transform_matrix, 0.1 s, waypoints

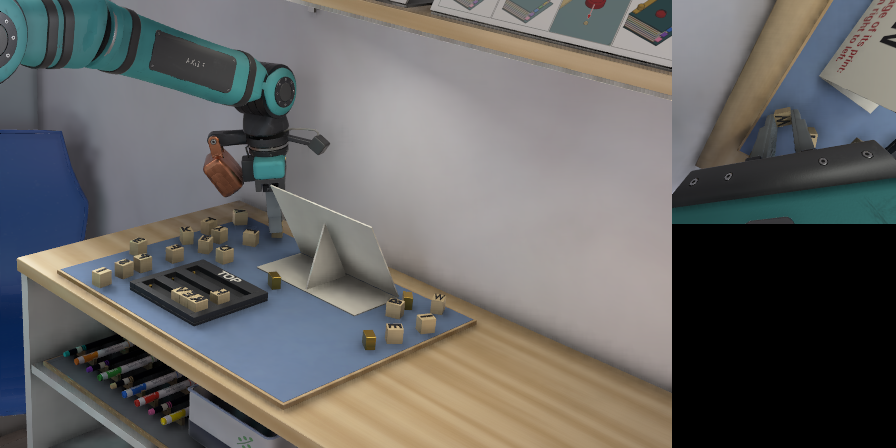R 828 23 819, 10 -10 -99, -72 -69 0, 21. Camera -392 -1174 1490, 70 61 -36, 68 -73 7
matrix: 0.687 -0.720 0.096 0.828 -0.713 -0.694 -0.097 0.023 0.136 -0.001 -0.991 0.819; gripper: 0.021

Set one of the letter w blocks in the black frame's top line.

matrix: 0.687 -0.720 0.096 0.827 -0.714 -0.694 -0.097 0.022 0.137 -0.002 -0.991 0.842; gripper: 0.000
